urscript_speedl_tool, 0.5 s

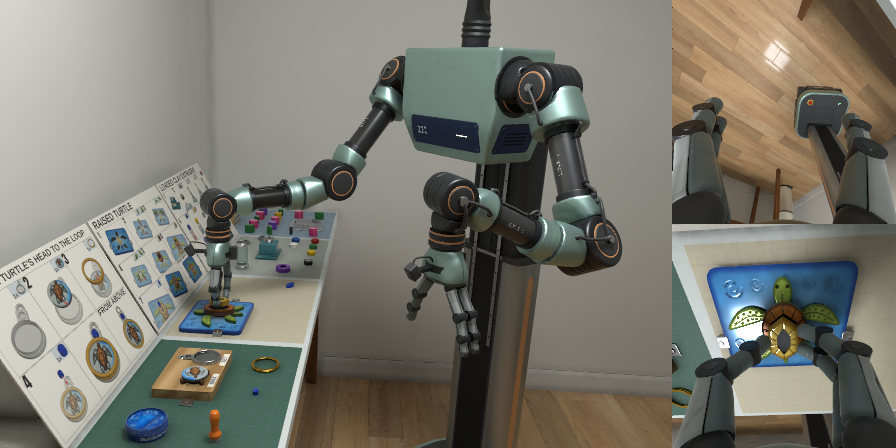R -268 558 1358, 0 100 0, 5 0 100, 28, tips 0 -23 145, 12 22 146, -12 22 146. L 193 428 934, 0 100 0, -52 0 85, 126, tips 0 75 145, 12 -74 147, -12 -74 147. Base. Camera 615, 1 26 97, 100 -4 0

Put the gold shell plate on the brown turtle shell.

speedl(in_tool([0.000, 0.000, 0.016, 0.00, 0.00, 0.00]), a=5) # right
rq_move(229) # right
set_thumb([0.000, 0.000, 0.000]) # right
set_index([0.000, 0.000, 0.000]) # right
set_middle([0.000, 0.000, 0.000]) # right
speedl(in_tool([0.000, 0.000, 0.000, 0.00, 0.00, 0.00]), a=5) # left
rq_move(0) # left
set_thumb([0.000, 0.000, 0.000]) # left
set_index([0.000, 0.000, 0.000]) # left
set_middle([0.000, 0.000, 0.000]) # left
set_base([0.000, 0.000, 0.000])
